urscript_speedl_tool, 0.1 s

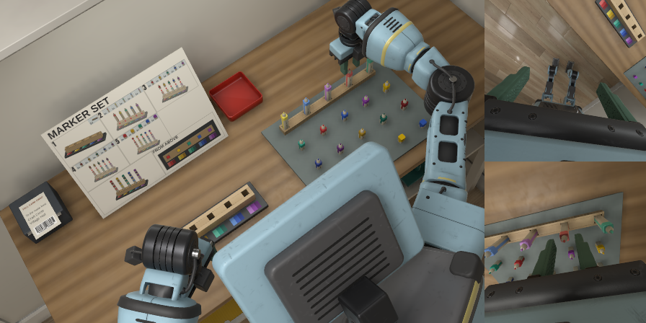R 121 1368 990, -1 100 0, 82 1 57, 32. L -221 1058 300, 0 100 0, 44 0 90, 110. Base. Camera 1481, -11 88 46, 99 13 0

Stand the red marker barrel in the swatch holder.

speedl(in_tool([0.005, 0.005, 0.121, 0.00, 0.00, 0.00]), a=5) # right
rq_move(182) # right
speedl(in_tool([0.000, 0.000, 0.000, 0.00, 0.00, 0.00]), a=5) # left
rq_move(0) # left
set_base([0.000, 0.000, 0.00])
